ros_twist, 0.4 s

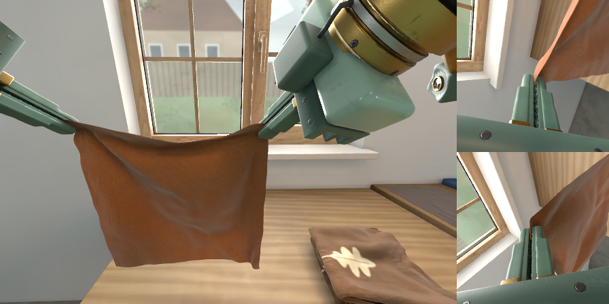R 492 -56 1144, 73 33 -60, -63 -2 -77, 2. L 495 232 1150, 77 -10 -63, -63 1 -78, 2. Base. Head 0 17. Camera 280 0 1175, 95 0 -30, 0 -100 0

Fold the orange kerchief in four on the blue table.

right_twist: {linear: {x: -0.021, y: 0.008, z: -0.062}, angular: {x: -0.01, y: 0.12, z: 0.00}}
right_gripper: {position: 0.000}
left_twist: {linear: {x: -0.022, y: 0.018, z: -0.061}, angular: {x: -0.01, y: 0.12, z: 0.00}}
left_gripper: {position: 0.000}
cmd_vel: {linear: {x: 0.000, y: 0.000}, angular: {z: 0.000}}
head: {pan: 0.00, tilt: 0.00}
